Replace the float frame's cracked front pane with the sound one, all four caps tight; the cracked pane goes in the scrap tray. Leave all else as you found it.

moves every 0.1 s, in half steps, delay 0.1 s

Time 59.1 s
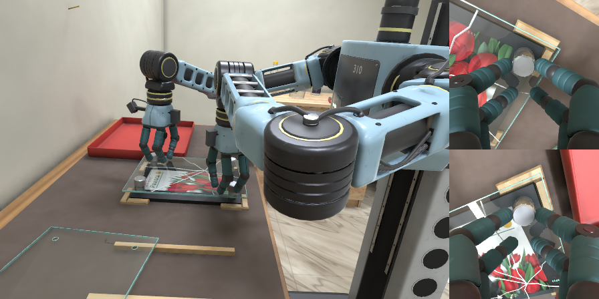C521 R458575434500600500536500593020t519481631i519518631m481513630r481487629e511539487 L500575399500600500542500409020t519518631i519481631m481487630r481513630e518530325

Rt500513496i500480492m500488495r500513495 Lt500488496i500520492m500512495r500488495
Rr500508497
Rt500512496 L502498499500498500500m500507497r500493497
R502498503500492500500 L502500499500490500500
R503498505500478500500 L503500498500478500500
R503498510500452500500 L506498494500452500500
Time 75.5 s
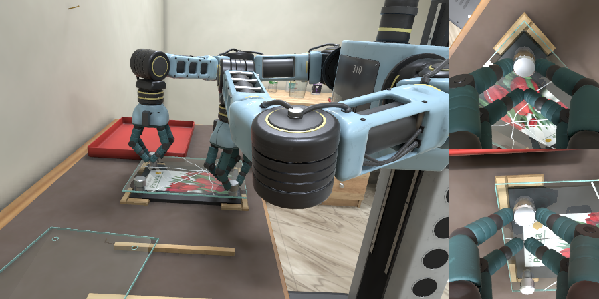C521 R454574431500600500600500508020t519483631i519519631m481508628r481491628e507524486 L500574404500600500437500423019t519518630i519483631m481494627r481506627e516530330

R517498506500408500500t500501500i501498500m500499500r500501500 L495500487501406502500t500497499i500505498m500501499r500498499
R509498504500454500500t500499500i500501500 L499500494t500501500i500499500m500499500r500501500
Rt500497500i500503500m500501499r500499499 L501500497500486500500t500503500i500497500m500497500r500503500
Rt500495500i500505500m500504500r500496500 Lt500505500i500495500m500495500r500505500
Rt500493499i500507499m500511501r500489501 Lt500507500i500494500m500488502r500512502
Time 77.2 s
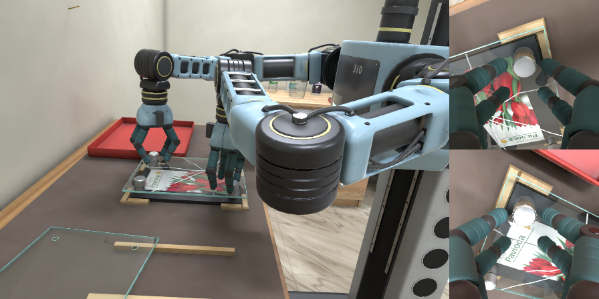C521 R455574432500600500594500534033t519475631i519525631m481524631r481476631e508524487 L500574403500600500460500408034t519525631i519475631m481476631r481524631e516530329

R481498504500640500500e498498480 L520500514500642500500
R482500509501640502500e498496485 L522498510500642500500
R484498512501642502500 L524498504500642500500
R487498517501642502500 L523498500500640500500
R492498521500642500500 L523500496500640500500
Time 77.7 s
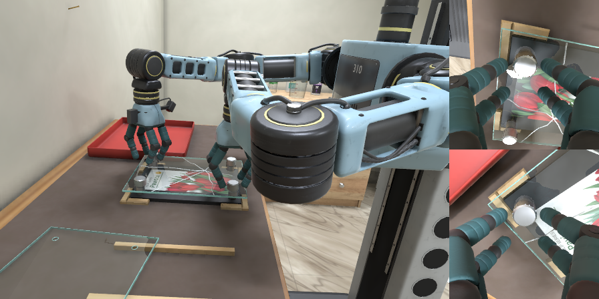C521 R451574433500600500574500433033t519475631i519525631m481524631r481476631e507525484 L504575406500600500400500493034t519525631i519475631m481476631r481524631e515529331

R496498524500640500500 L522500489500640500500
R500500523500642500500 L520500486500642500500
R506500522501642502500e504508519 L516498484500642500500
R510500520501642502500e502504520 L511498479500642500500
R514498520501642502500 L508498479500642500500
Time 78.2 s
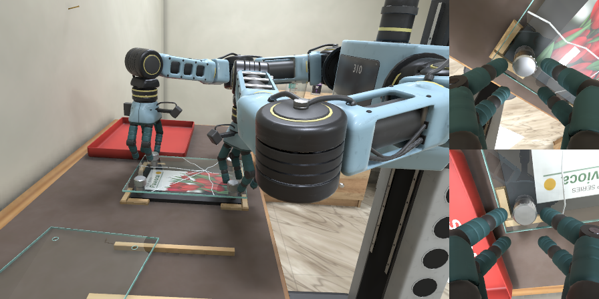C521 R449574437500600500474500403033t519475631i519525631m481524631r481476631e508527486 L508575403500600500448500585034t519525631i519475631m481476631r481524631e516527328

R518498515498640501500 L503500477500642500500
R522498513498642501500 L498500478498642501500
R524500509500642500500 L492500479498642501500
R524500504500642500500 L487498482500642500500
R524498497500640500500e506518506 L485498486500640500500
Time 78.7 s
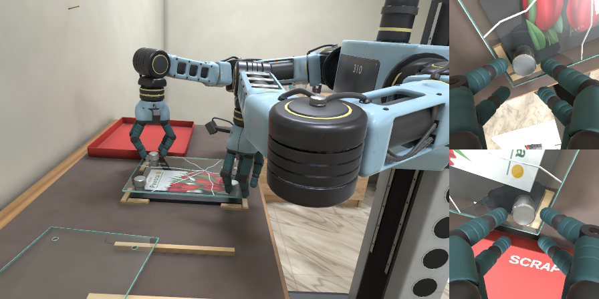C521 R453574441500600500402500479033t519475631i519525631m481524631r481476631e509530491 L508575398500600500552500585034t519525631i519475631m481476631r481524631e519525323

R524498493500642500500e504514502 L482498490500640500500
R522500489500642500500e503514498 L481500495500642500500
R518500487500642500500e502516492 L478500499500642500500
R515500482500642500500e502520485 L479500503498642501500
R511500479500642500500t500504500i500495500m500496500r500505500e499514479 L481498507498642501500t500494500i500505500m500505500r500495500
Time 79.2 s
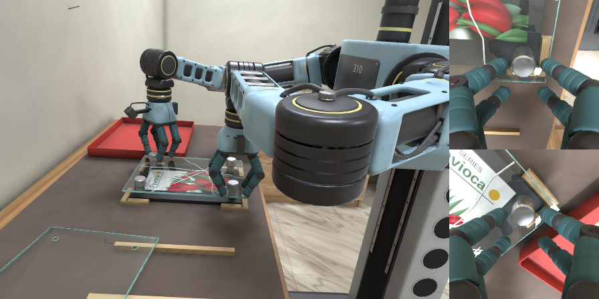C521 R457574439500600500436500577033t519475631i519525631m481524631r481476631e510534492 L504575396500600500600500493034t519525631i519475631m481476631r481524631e520524322

R505498478500642500500e499514475 L485498514498642501500
R501498478500634500500i500495500m500496500r500505500 L488498514500634500500t500494500m500505500r500495500
R501498486500592500500t500504500i500495500m500496500r500505500 L493500511500594500500t500496500i500505500m500505500r500495500
R501498495501538502500t500504500m500496500r500503500 L497498507500540500500t500497499i500502499m500503499r500497499
R503498505501466502500m500496500 L505498497500466500500t500493497i500510497m500509497r500491497
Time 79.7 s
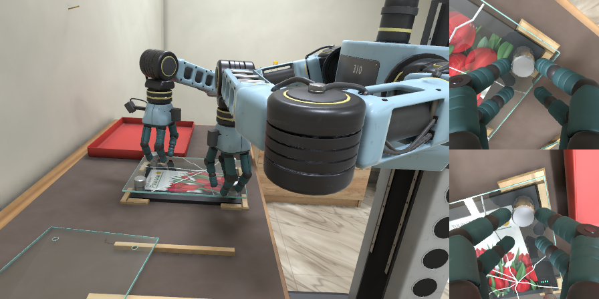C521 R458574435501600500531500595024t519479631i519520631m481520631r481481631e510537487 L500575399500600500547500412023t519519632i519480631m481481631r481519631e518523324

R505500516500408500500t500501499i500495498m500497499r500504498 L512498488501408502500t500488495i500517494m500515494r500485494e507496489
R503498521500372500500t500506498i500487495m500490497r500511496 L517498485501372502500t500486495i500519493m500517493r500483493
R500498523500360500500t500511496i500480492m500484494r500518493 L521498488500360500500i500520492
R495498522500358500500i500481492m500485493r500516493 L524498493500358500500
R488498519499358498500t500513496i500480492m500489495r500511495e497476511 L524498497500358500500
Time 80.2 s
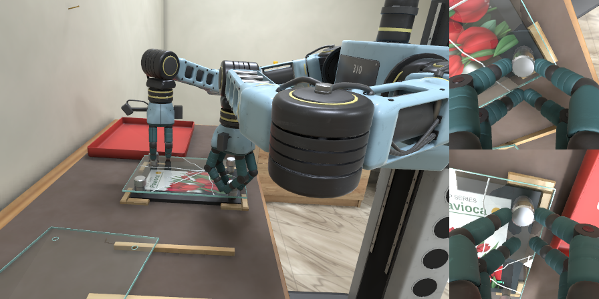C521 R458574437500600500470499595020t519481630i519517631m481511628r481491628e511536491 L502575397500600500590500455019t519517630i519481631m481494626r481506626e519522322

R486498515499358498500e494472506 L524498502500358500500
R484498512500358500500 L523498507502358499500
R482498509500358500500 L521498511500358500500
R480498505500358500500 L518498515500358500500
R480498498500358500500 L515498517500358500500
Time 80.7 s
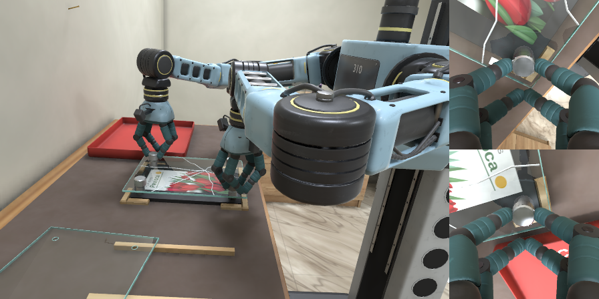C521 R454574440500600500401500517019t519482630i519517631m481507627r481495626e510531492 L507575397500600500581500559019t519517631i519482631m481494626r481506626e519524322

R480498493500358500500 L512498521501358502500
R484498489500358500500 L506498522501358502500i500518493m500506498r500494498
R486498485500358500500 L502498522500358500500
R490498483498358501500e493482476 L496498521500358500500e489504521
R493498481498358501500e494482478 L493498520500358500500t500489496i500517494m500504498r500496498e490500518
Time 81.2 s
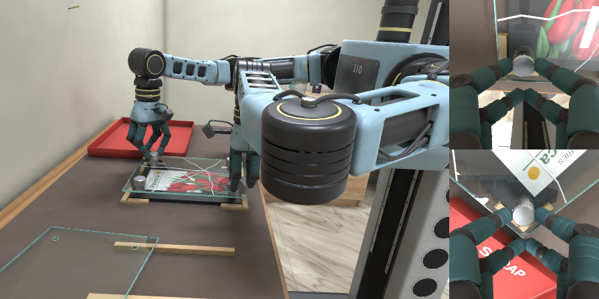C521 R450574439501600500440501420019t519482630i519517631m481507627r481495626e508528488 L508574402500600500485500599019t519517631i519482631m481494627r481506627e517526326

R499498479500358500500e496486481 L490498518501356502500t500490497i500515495m500502499r500498499e494504517
R504498479500358500500e496490481 L485498514501356502500t500491497i500513496m500501500r500499500e495506515
R509498480500358500500e496490486 L483498510500358500500t500492497i500511496m500499500r500501500
R513498483500358500500 L483498506500358500500t500492498i500509497m500498501r500502501
R517498485500358500500 L481500500500358500500t500494498i500508498m500497501r500503501
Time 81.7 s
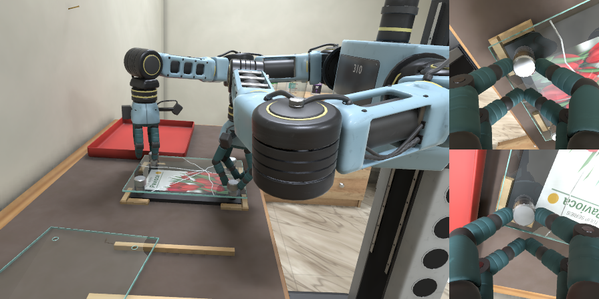C521 R450574434501600500543500410019t519482630i519518631m481507627r481495626e507525484 L505574405500600500405500531020t519518631i519482631m481493628r481507628e515527330

R521498488498358501500 L481500495500358500500t500493498m500498501r500502501
R524498493498358501500 L483500491500358500500i500508497m500499500r500501500
R524498497500358500500 L483498487500358500500i500509497
R524498502500358500500e500492516 L488498484501358502500
R522498505500366500500t499508497i501484494m500495498r500505498 L491498482500366500500t500494498i500506498
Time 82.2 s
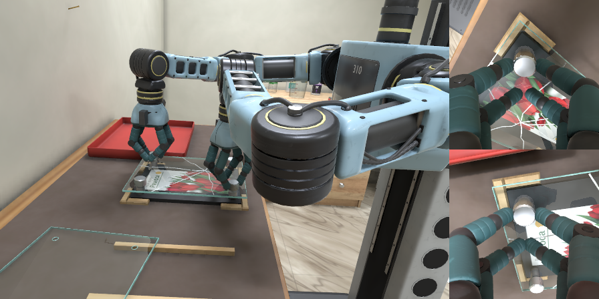C521 R454574431500600500600500497019t519483630i519518631m481507627r481495626e507525486 L501574404500600500428500430020t518518631i519482631m481491628r481509628e516529330

R516498507500406500500t500503499i500495498m500498499r500502499 L496500486500406500500t500498499i500502499
R509498504500452500500t500499500i500501500m500501500r500499500 L499500494500452500500t500501500i500499500m500499500r500501500
Rt500497500i500503500m500503500r500497500 Lt500504500i500497500m500496500r500504500
Rt500495500i500505500m500505500r500495500 Lt500506500i500496500m500494501r500506501
R503500501t500493500i500506499m500511502r500487502 Lt500507500i500493500m500489502r500511502
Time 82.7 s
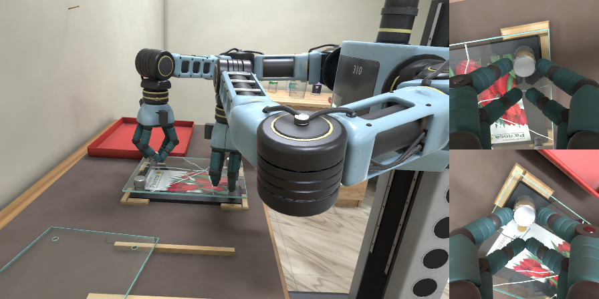C521 R456574432500600500582500557023t519481631i519520631m481509627r481494627e508524489 L499574402500600500484500401024t518520631i519480631m481490628r481510628e517531328

Rt500496501i500504500m500512503r500486504 Lt500503500i500496500m500489502r500511502
Ri500502500m500511503r500487504 L502498499i500498500m500491502r500509502
Lm500494501r500506501
Rm500504501r500495501
Rm500503501 Lm500498501r500502501
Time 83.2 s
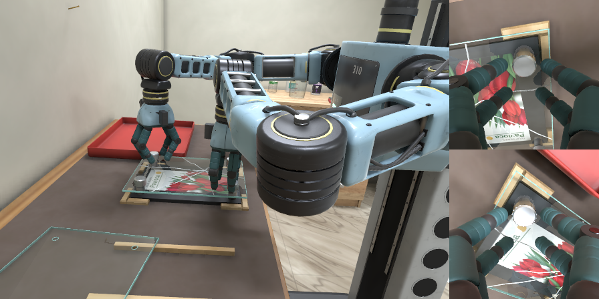C521 R456574432500600500582500557033t519475631i519525631m481522630r481479631e508524489 L499574402500600500484500401034t518525631i519475631m481478630r481522630e517531328

hold
Rr500499500
hold
R500498500500508500500 L504500502500508500500
R495498499500548500500 L505500509500548500500
R488498496500594500500 L508500514500594500500
R484500496500628500500 L513500518500628500500
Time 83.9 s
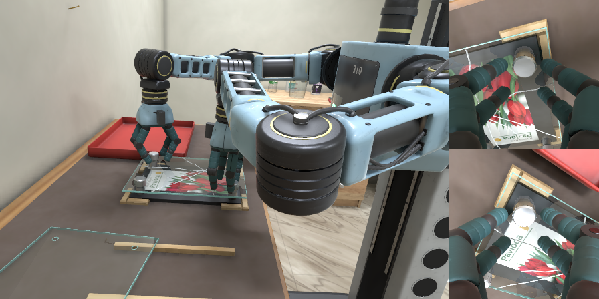C521 R456574432500600500591500542033t519475631i519525631m481524631r481476631e508524488 L500574402500600500468500405034t518525631i519475631m481476631r481524631e517531329

R480500498501638502500 L516498516498638501500
R480500502501642502500e499502479 L520498514498642501500
R482498509501642502500e498496485 L522498510500642500500
R485498514499642503500 L524500504500642500500
R487498517499640503500 L523500500500640500500
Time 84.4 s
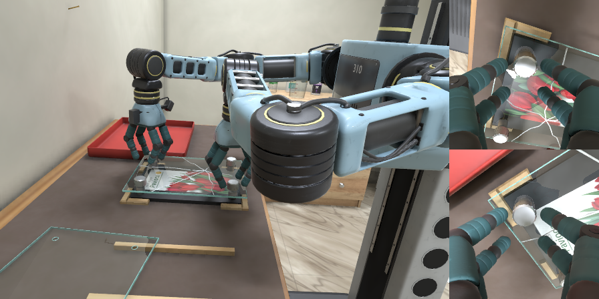C521 R451574432500600501581500441033t519475631i519525631m481524631r481476631e507524484 L503574405500600500402500482034t518525631i519475631m481476631r481524631e515528331

R489498521500642500500 L522498494500640500500
R495498522500642500500 L522498489500642500500
R502500522500642500500 L520498486500642500500
R506500522500640500500e504506519 L516500484500642500500
R511498522500640500500 L512500481500642500500
